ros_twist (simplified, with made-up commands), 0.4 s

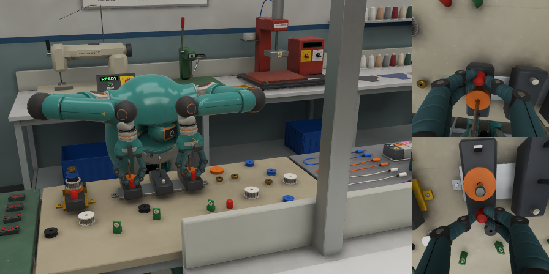R 506 -163 75, 0 0 -100, 1 100 0, 12, tips 0 -15 145, 12 14 146, -12 15 146. L 509 46 74, 1 6 -100, 0 -100 -6, 13, tips 0 15 145, 12 -14 146, -12 -15 146. Base. Camera 1866 -319 688, -90 28 -33, 30 96 -1

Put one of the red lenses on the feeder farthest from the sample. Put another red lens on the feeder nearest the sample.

right_twist: {linear: {x: 0.000, y: 0.000, z: 0.002}, angular: {x: 0.00, y: 0.00, z: 0.00}}
right_gripper: {position: 0.023}
right_thumb: {thumb_x: 0.000, thumb_y: -0.021, thumb_z: 0.002}
right_index: {index_x: 0.000, index_y: 0.021, index_z: 0.002}
right_middle: {middle_x: 0.000, middle_y: 0.020, middle_z: 0.002}
left_twist: {linear: {x: 0.000, y: 0.000, z: 0.001}, angular: {x: 0.00, y: 0.00, z: 0.00}}
left_gripper: {position: 0.023}
left_thumb: {thumb_x: 0.000, thumb_y: 0.022, thumb_z: 0.002}
left_index: {index_x: 0.000, index_y: -0.020, index_z: 0.002}
left_middle: {middle_x: 0.000, middle_y: -0.020, middle_z: 0.002}
cmd_vel: {linear: {x: 0.000, y: 0.000}, angular: {z: 0.000}}
